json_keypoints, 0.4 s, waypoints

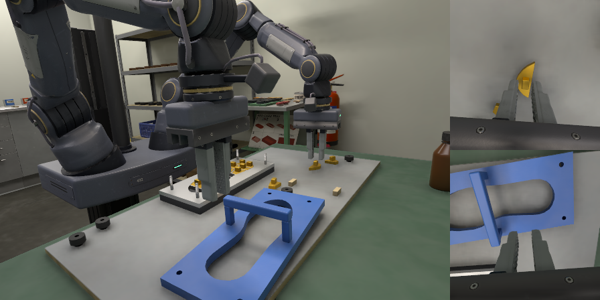R 589 -216 119, 1 0 -100, 0 -100 0, 17. L 558 224 50, 1 0 -100, -99 -11 -1, 17. Base. Camera 831 -477 266, -62 74 -25, 77 63 -6
{"right": {"points": [588.8, -216.0, 238.8, 589.5, -197.2, 118.9, 589.5, -233.9, 118.8]}, "left": {"points": [557.8, 224.3, 170.3, 540.2, 222.3, 50.2, 576.6, 226.5, 50.4]}, "base": [0.0, 0.0, 0.000]}

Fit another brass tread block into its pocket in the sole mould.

{"right": {"points": [588.3, -216.2, 238.5, 589.2, -197.3, 118.6, 589.4, -234.0, 118.5]}, "left": {"points": [557.6, 223.4, 154.0, 540.0, 221.4, 34.0, 576.4, 225.6, 34.1]}, "base": [0.2, 0.0, 0.000]}
